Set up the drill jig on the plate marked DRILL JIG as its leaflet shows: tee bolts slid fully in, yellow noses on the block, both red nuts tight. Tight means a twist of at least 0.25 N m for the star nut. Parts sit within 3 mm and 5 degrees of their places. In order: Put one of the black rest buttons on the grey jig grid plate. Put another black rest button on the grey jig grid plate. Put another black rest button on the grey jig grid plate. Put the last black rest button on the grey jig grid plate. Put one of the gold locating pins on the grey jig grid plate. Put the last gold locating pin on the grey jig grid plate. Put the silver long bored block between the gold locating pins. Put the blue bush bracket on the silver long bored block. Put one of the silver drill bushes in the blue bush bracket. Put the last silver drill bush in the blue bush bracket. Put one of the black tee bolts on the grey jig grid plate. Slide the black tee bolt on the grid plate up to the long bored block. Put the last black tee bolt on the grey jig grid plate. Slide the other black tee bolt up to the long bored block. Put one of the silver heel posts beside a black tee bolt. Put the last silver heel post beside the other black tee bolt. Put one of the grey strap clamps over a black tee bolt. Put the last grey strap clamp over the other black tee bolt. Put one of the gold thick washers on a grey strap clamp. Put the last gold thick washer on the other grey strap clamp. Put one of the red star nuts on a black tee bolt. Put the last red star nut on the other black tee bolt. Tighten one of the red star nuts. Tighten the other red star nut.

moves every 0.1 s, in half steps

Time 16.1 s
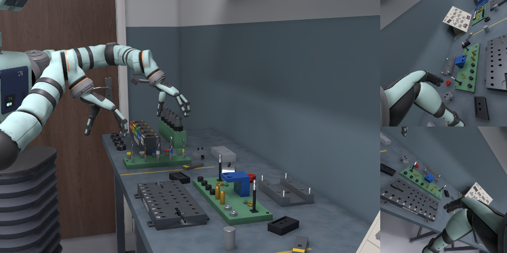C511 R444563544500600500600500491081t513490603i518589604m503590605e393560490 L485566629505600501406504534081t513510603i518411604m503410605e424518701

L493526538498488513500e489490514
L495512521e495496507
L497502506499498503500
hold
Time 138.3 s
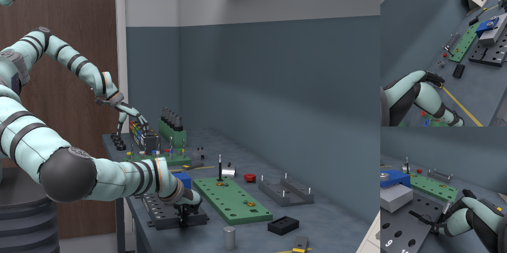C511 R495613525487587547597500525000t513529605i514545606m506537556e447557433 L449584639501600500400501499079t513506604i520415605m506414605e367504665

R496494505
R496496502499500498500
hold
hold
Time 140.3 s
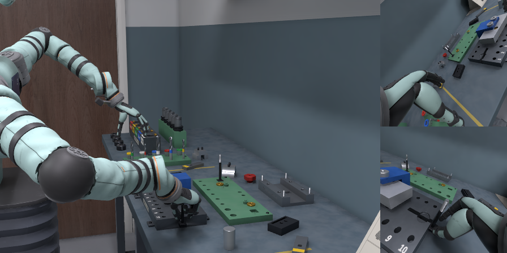C511 R495613522488588546596500526012t513522605i512556607m506537558e446556431 L449585639501600500400501499079t513506604i520415605m506414605e366504665

Rt500500499i500505499m500500502
Ri501497499m500500502
R500496500t500501500m500500502
R499498498t500503500i501493499m500500503
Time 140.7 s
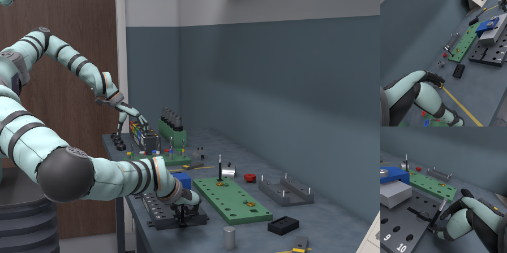C511 R495613522487588546596500526010t513523604i513556606m506537561e446556431 L449585639501600500400501499079t513506604i520415605m506414605e366504665

R499504494503500501500t500504500i500493499
R501510488505502502500t500504500i500495500
R501514488t500503500i500495500
R499514494t500503500i501496500
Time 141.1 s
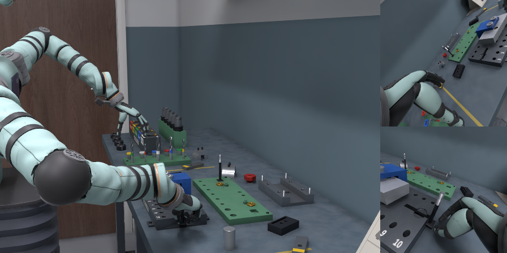C511 R496616520487587548597500526003t513527604i513549605m506537563e445557430 L449584639501600500400501499079t513506604i520415605m506414605e366504665

R497514499t500504500i501495500
R498512501t500504500i501495500
R499506503t499504500i500495500
R497500504t499504500
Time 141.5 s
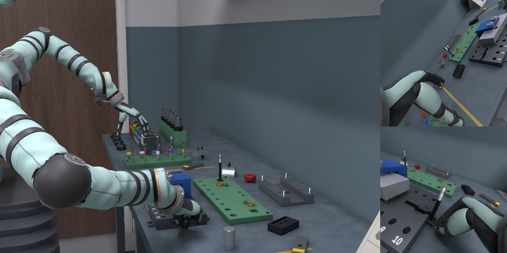C511 R496619521487587548597500526000t513532604i514544606m506537563e445559431 L449585639501600500400501499079t513506604i520415605m506414605e366504665

R495498507t500504500
R496498509t500504500
R497498511t501502499i501496499
R495496512t501504498i501494498m500500498
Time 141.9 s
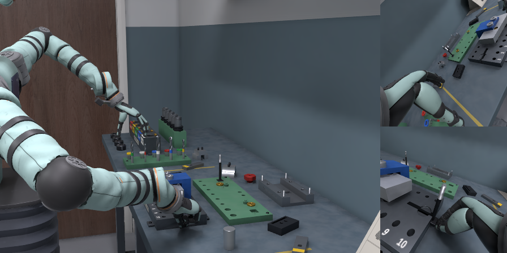C511 R495619523487587548597500526000t513533605i514543605m506537563e445560432 L449584639501600500400501499079t513506604i520415605m506414605e366504665

R494496510m500500497
R496498509
R497498506m500500497
R497496506
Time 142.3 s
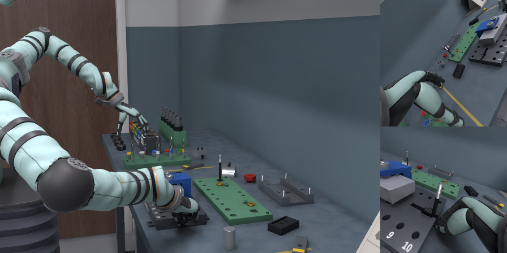C511 R494619525487587548597500526000t513533604i514542605m506537559e445561434 L449585639501600500400501499079t513506604i520415605m506414605e366504665

Rt501505499i501495498m500500498
Rt500506499m500500498
R498496496t500505499
R499492494
R499482494i501496499
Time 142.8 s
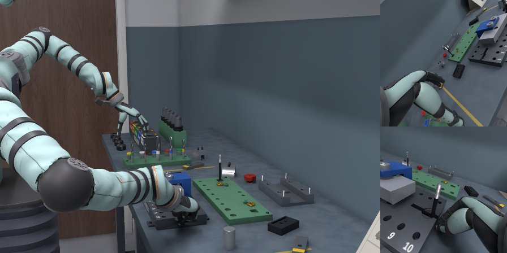C511 R494618525487587548597500525000t512533605i514542605m506537557e445561433 L449585639501600500400501499079t513506604i520415605m506414605e366504665

R498474496t501504499
R499474498
R500476500
R498484501t500503498
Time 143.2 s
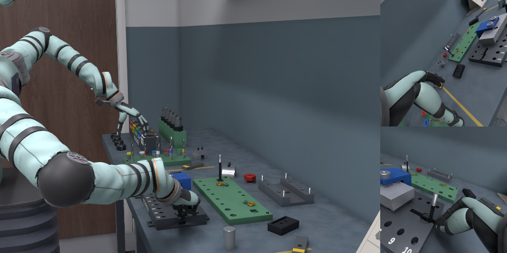C511 R495614525487587548597500525000t513533605i515542605m506537557e446558432 L449585639501600500400501499079t513506604i520415605m506414605e366504665

Rm500500501
hold
Ri500497499
hold
R497496508500498500500
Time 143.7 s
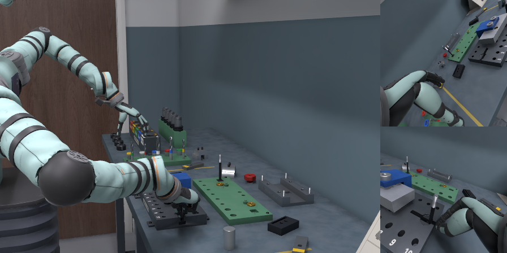C511 R494613525487587548597500526000t512533604i515542605m506537558e446558432 L449585639501600500400501499079t513506604i520415605m506414605e366504665

R498494517
R497494515
R496496513
R492496520
